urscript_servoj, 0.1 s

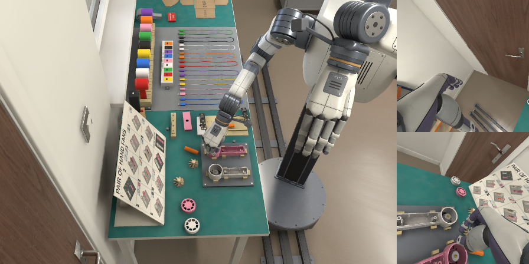R joints -37 16 14 120 14 -49 13, 309 -355 92, 0 2 -100, 97 -23 0, 0, tips 15 36 125, 16 58 125, 6 44 74, -9 40 66, -21 39 60. L joints 126 -3 -83 50 -95 95 -128, 597 -68 758, 0 0 -100, -100 0 0, 96, tips 15 12 123, 21 -106 124, 4 -106 125, -13 -107 122, -28 -104 102. Torso joints 861. Base. Camera 1110 -102 1342, -55 -23 -80, -41 91 2
servoj([-0.6543, 0.2732, 0.2421, 2.0975, 0.2449, -0.8511, 0.2220]) # right
rq_move(255) # right
set_thumb([0.015, 0.036, 0.125]) # right
set_index([0.016, 0.058, 0.125]) # right
set_middle([0.006, 0.044, 0.074]) # right
set_ring([-0.009, 0.040, 0.066]) # right
set_little([-0.021, 0.039, 0.060]) # right
servoj([2.2064, -0.0519, -1.4462, 0.8671, -1.6591, 1.6593, -2.2267]) # left
rq_move(0) # left
set_thumb([0.015, 0.012, 0.123]) # left
set_index([0.021, -0.106, 0.124]) # left
set_middle([0.004, -0.106, 0.125]) # left
set_ring([-0.013, -0.107, 0.122]) # left
set_little([-0.028, -0.104, 0.102]) # left
set_torso([0.861])
set_base([0.000, 0.000, 0.0000])

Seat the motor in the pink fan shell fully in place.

servoj([-0.7573, 0.2911, 0.2848, 2.1040, 0.2915, -0.7721, 0.2052]) # right
rq_move(254) # right
set_thumb([0.016, 0.036, 0.125]) # right
set_index([0.017, 0.058, 0.126]) # right
set_little([-0.022, 0.040, 0.059]) # right
servoj([2.2053, -0.0526, -1.4469, 0.8637, -1.6598, 1.6583, -2.2294]) # left
set_base([0.000, 0.000, 0.0002])
